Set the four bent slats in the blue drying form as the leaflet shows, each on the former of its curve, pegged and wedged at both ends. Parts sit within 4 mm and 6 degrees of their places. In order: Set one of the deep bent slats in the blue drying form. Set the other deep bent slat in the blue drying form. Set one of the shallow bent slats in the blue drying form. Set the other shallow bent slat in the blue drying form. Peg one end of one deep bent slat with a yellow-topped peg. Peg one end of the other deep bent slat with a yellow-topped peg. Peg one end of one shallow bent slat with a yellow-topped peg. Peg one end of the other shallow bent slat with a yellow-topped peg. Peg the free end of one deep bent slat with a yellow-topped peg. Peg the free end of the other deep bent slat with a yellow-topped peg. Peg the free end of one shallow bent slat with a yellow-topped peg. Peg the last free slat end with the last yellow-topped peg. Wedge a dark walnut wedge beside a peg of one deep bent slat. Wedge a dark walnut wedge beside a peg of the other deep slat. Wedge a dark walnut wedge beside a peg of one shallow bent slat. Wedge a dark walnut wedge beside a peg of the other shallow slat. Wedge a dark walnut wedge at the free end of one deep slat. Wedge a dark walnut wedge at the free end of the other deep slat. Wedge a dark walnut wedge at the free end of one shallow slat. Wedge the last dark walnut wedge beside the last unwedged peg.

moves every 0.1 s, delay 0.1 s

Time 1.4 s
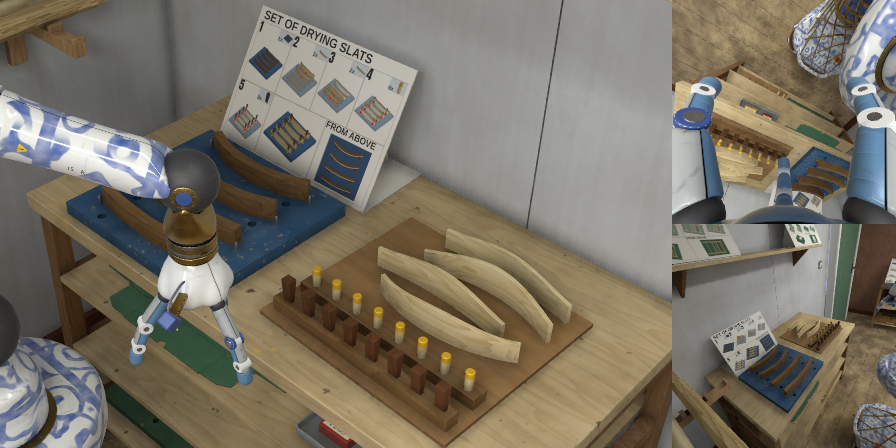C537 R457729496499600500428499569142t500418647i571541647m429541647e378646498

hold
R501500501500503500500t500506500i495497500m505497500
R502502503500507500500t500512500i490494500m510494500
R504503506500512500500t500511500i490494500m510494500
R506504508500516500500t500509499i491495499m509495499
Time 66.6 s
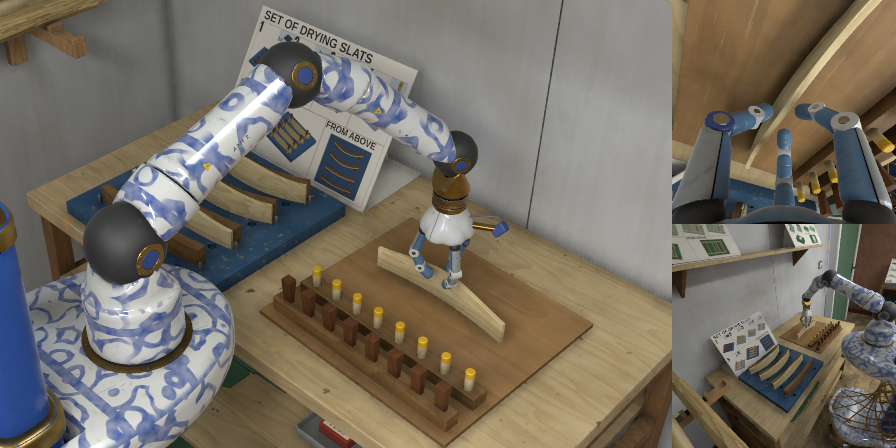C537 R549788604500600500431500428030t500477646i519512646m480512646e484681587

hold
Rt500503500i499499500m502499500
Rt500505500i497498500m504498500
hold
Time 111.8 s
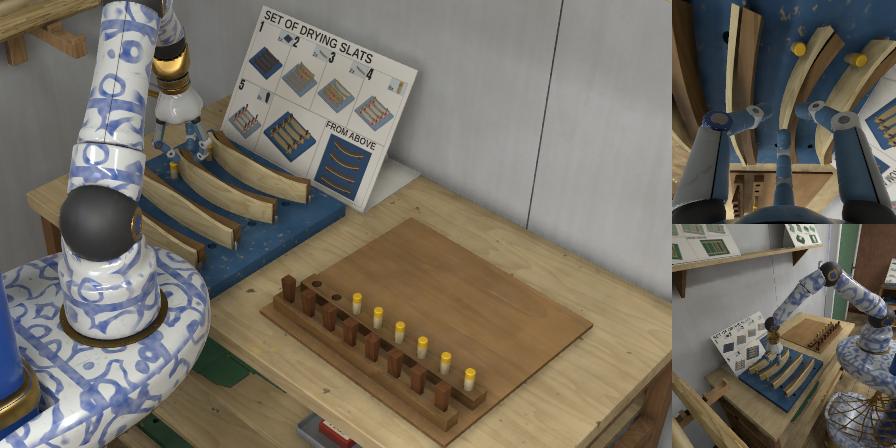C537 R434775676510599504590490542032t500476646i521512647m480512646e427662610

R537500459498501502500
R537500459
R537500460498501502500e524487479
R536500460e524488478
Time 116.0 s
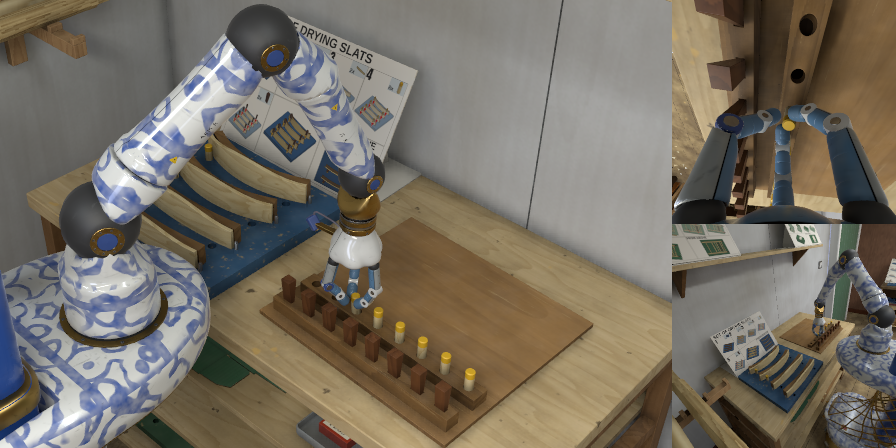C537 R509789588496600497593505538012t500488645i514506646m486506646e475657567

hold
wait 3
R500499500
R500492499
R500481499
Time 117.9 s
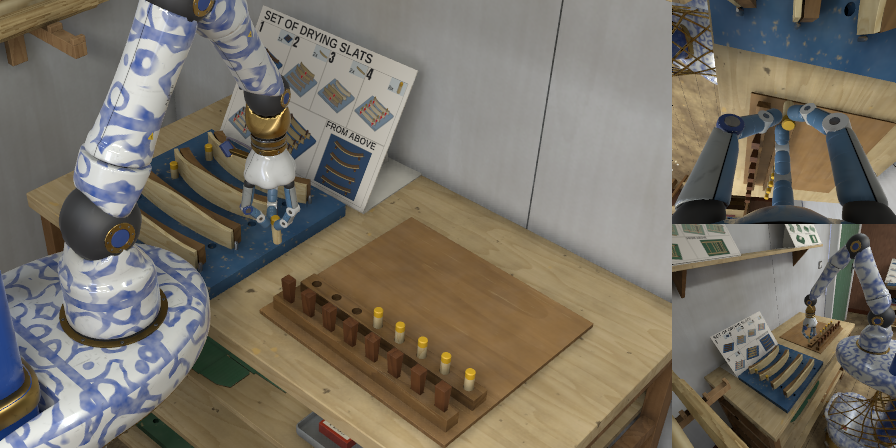C537 R472769618501600499589499546011t500489644i514505646m486505646e448642573

R454500534501497500500
R454500534501496499500
R454499535501496499500
R454499535502497499500
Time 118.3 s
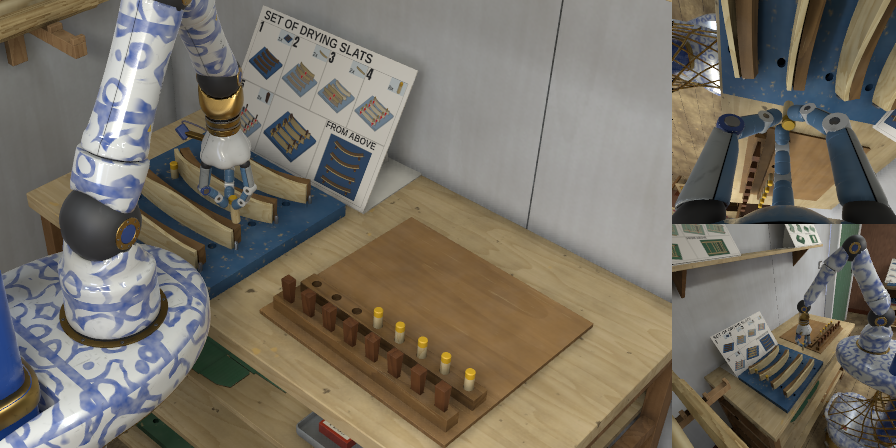C537 R453769633503600500586498551011t500489644i514505646m486505646e441643582

R455500535502497500500
R455500535501496500500
R454500535501496499500
R454499534501497499500
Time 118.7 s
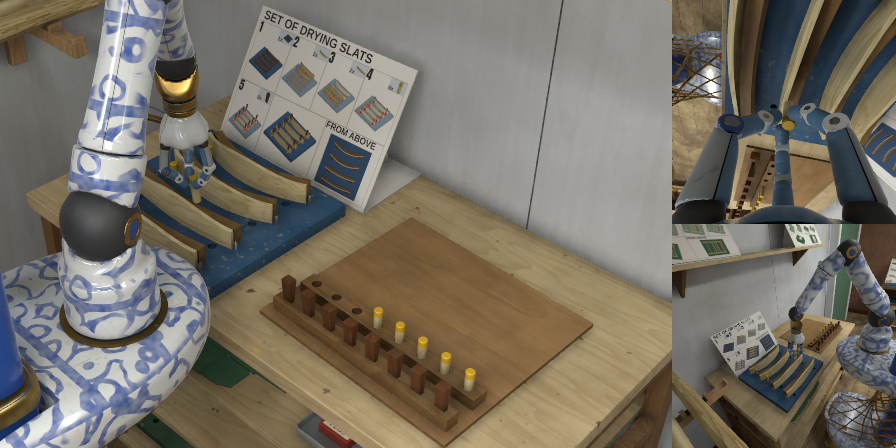C537 R434769648504600501583496555011t500489644i514505646m486505646e433646591

R455499534502497499500e484513521
R455500534502497499500
R455501534501497499500
R457505533501497499500
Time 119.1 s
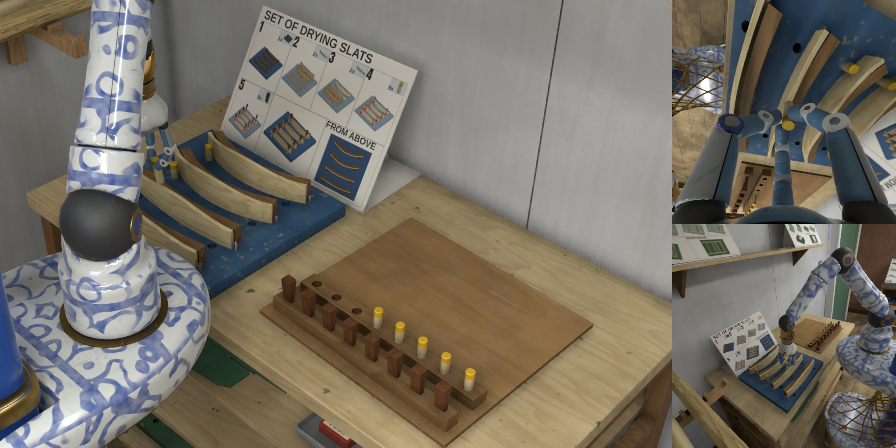C537 R418769661506600503581493558011t500489644i514505646m486505646e425652600

R468520525501497500500
R480535515
R491535507
R498525502
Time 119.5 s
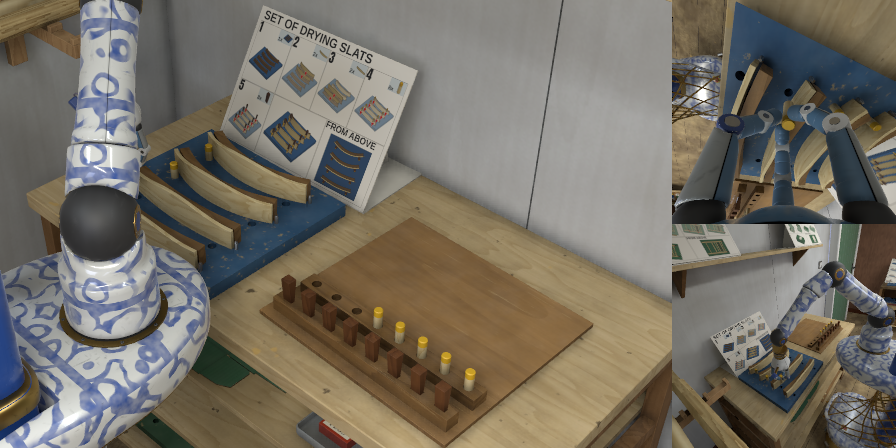C537 R403779673507600503579492561011t500489644i514505646m486505646e418662611

R501512500
R501504499501500500500
hold
hold
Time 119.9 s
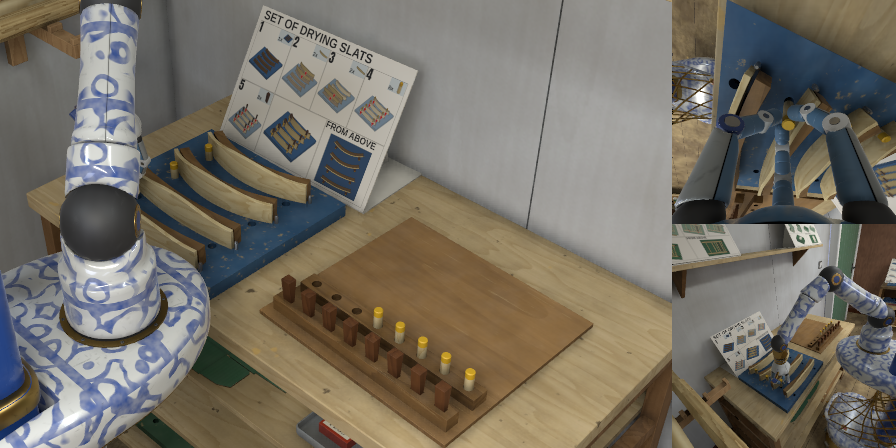C537 R403784673507600504579492561011t500489644i514505646m486505646e416666614

hold
R502502501500500502500
R503504501501499503500
R503506500
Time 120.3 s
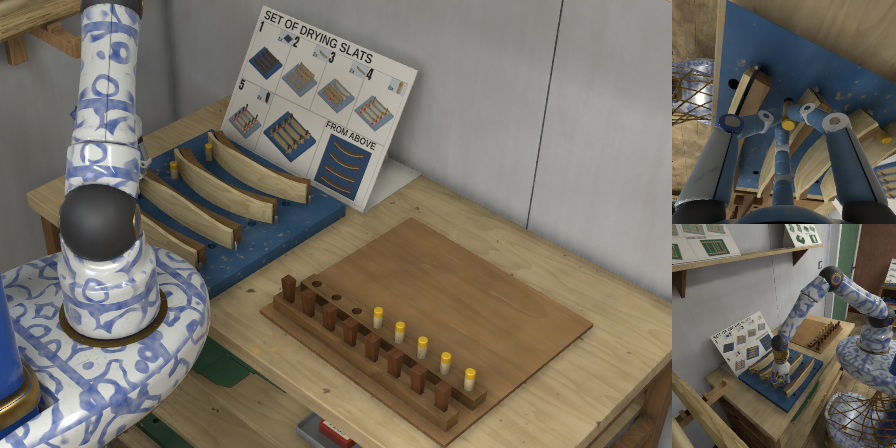C537 R404784673506600504579493561011t500489644i514505646m486505646e417666614

R501507500500500501500
R501507500
R501506500
R501503500
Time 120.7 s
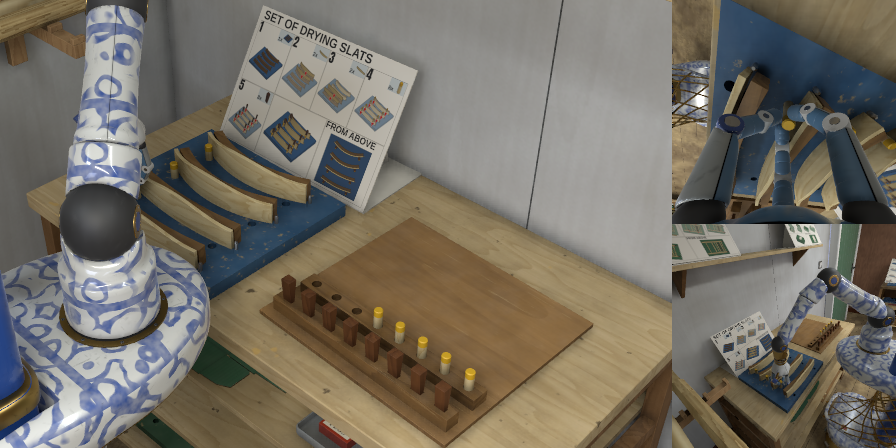C537 R404787673504600505579494562011t500489644i514505646m486505646e419667615

hold
hold
hold
Ri494499498m506499498
Rt500496501i498502499m502502499
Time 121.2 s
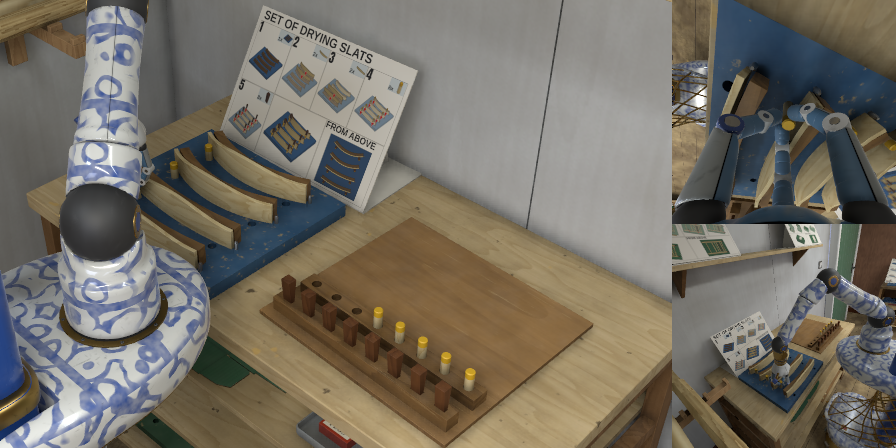C537 R404788673504600505579494562011t500489644i514505646m486505646e418668615

Rt500492502i502504500m498504501
Rt500491502i504505501m496505501
Rm496504501
hold
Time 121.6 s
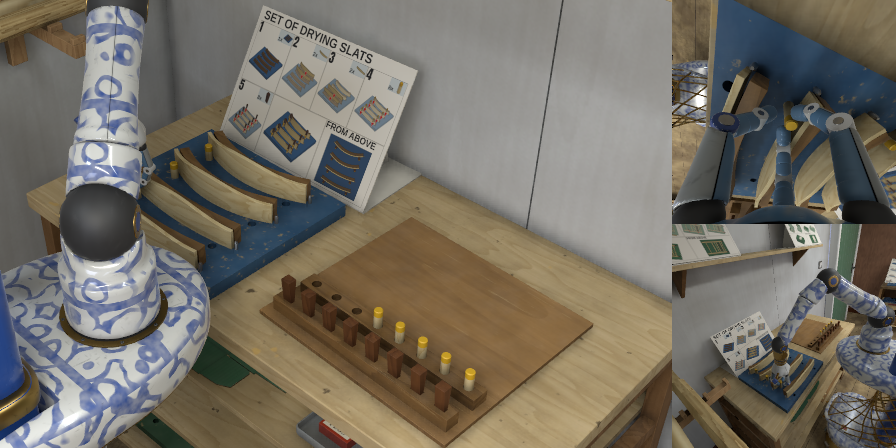C537 R404788673504600505579494562022t500481646i516509647m484509647e418668615

R500496500i501501500m499501500
R500489500
R502479498t500497500i503502500m497502500
R506469495
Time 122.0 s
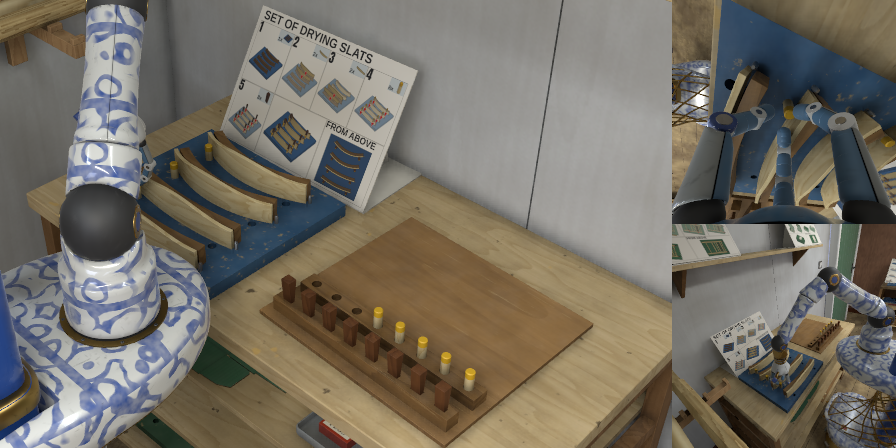C537 R404785673504600505579494562026t500479647i518511647m482510647e419667614

R516470487500501501500
R530481476499502501500
R542493468499503501500
R546498464498503501500
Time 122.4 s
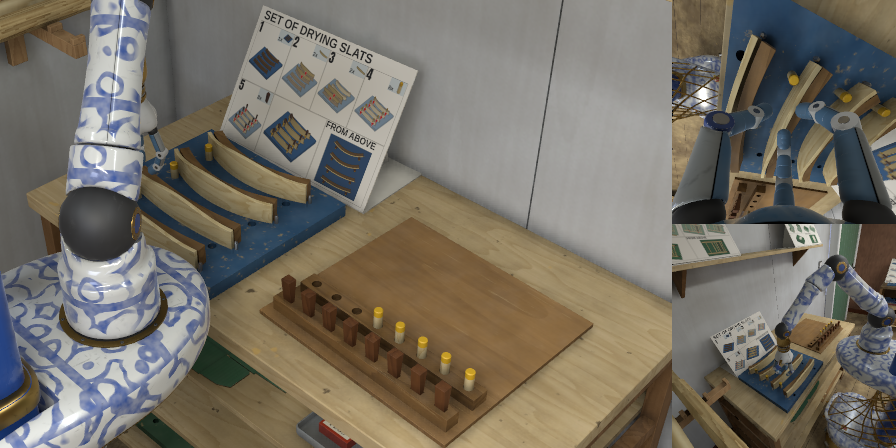C537 R413775666503600505580495560032t500476647i521512647m479512647e423657606

R545500464498503501500
R545500464498503501500
R546500464499503500500e525489479
R546500464499503500500e524490478
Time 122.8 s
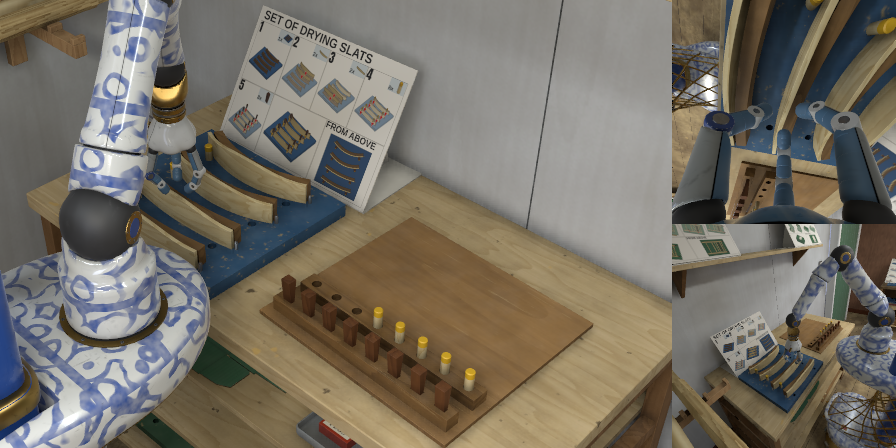C537 R432775650501600503583497556032t500476647i521512647m479512647e433650597

R545500464498503501500
R546500464498503501500
R546500465498503501500
R546500465499503500500
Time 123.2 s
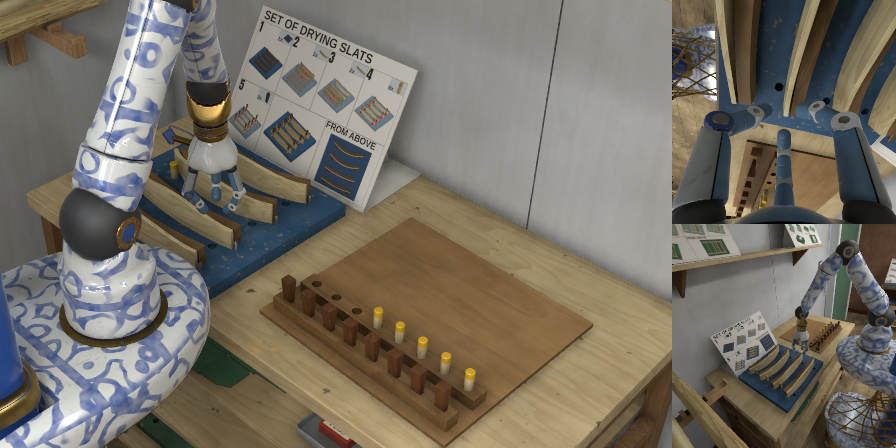C537 R451775634500600501585499553032t500476647i521512647m479512647e443647587

R546500464499504500500
R545500464498504501500
R546500464498503501500
R546500464499503500500
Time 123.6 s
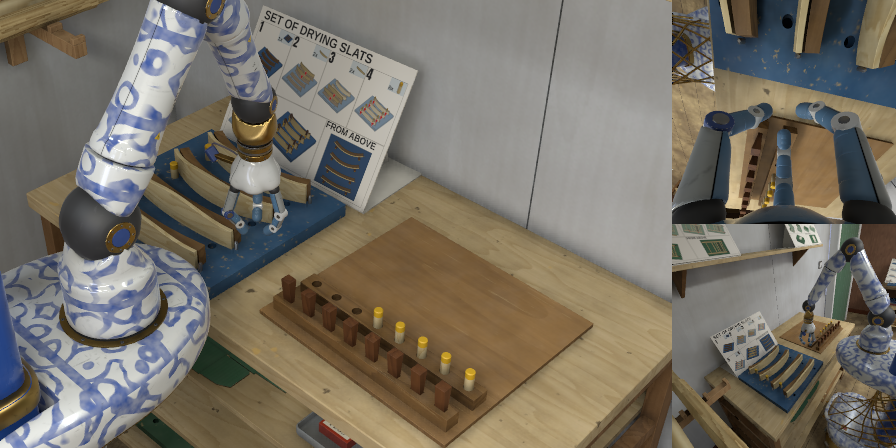C537 R467775621498600500587501549032t500476647i521512647m479512647e451645578

R546500464499503500500
R545500464499503501500
R545500464498503501500
R546500464498503500500
